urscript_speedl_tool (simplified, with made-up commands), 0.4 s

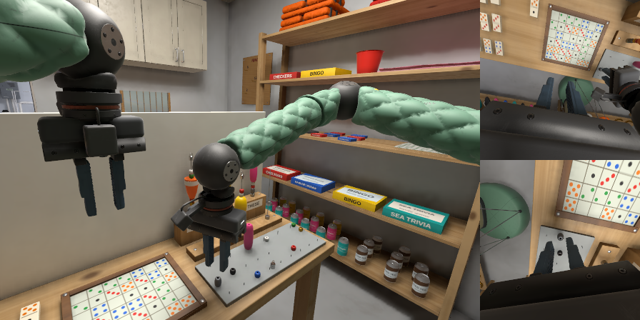R -40 325 409, 0 100 0, -90 0 43, 24. L -189 144 299, 0 100 0, 77 0 63, 24. Camera 401, 1 25 97, 100 -3 0

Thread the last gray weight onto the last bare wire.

right: speedl(in_tool([-0.001, 0.000, 0.017, 0.00, 0.00, 0.00]), a=5)
right: rq_move(200)
left: speedl(in_tool([0.000, 0.000, 0.000, 0.00, 0.00, 0.00]), a=5)
left: rq_move(199)
